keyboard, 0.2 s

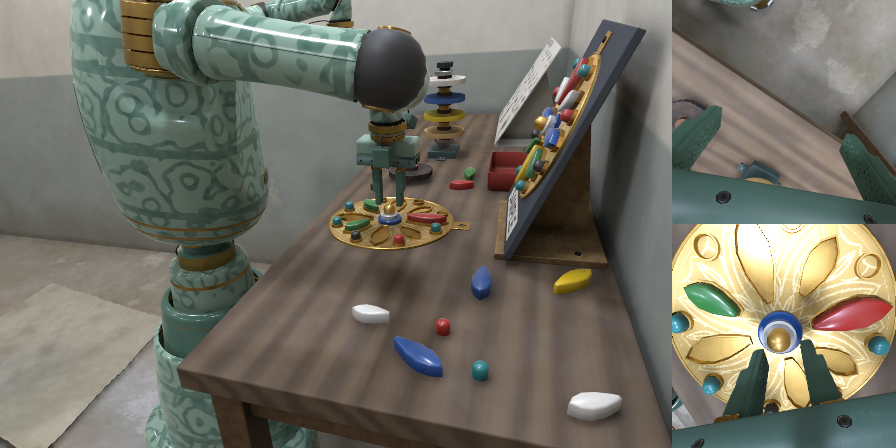R 78 333 850, 0 100 3, 92 2 -38, 31. L 11 167 1290, 1 100 0, -5 0 100, 110. Base. Camera 388, -3 41 91, 100 8 0

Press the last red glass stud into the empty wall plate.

R> d3 r8 s41
